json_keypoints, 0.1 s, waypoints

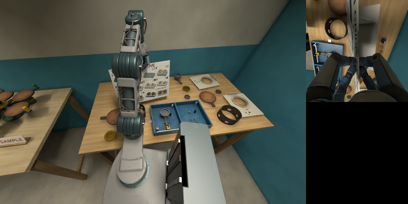R 112 -545 332, -1 0 -100, -36 -93 1, 8, tips 0 -14 154, 12 0 154, 0 12 154, -13 0 154. Base. Head -83 49. Camera -50 85 714, 9 -65 -75, -99 -13 0
{"arm": {"points": [113.0, -545.0, 451.6, 117.2, -532.5, 331.5, 107.3, -558.4, 331.6], "thumb": [0.0, -14.2, 153.6], "index": [12.4, 0.0, 154.0], "middle": [0.0, 12.5, 154.2], "ring": [-12.7, 0.0, 153.9]}, "base": [0.0, 0.0, 0.000], "head": [-1.440, 0.851]}

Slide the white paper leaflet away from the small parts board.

{"arm": {"points": [145.5, -536.7, 452.6, 148.3, -527.2, 332.6, 142.0, -546.1, 332.6], "thumb": [0.0, -11.3, 152.3], "index": [6.4, -2.0, 151.0], "middle": [-2.0, 6.0, 151.2], "ring": [-3.7, -2.0, 149.4]}}
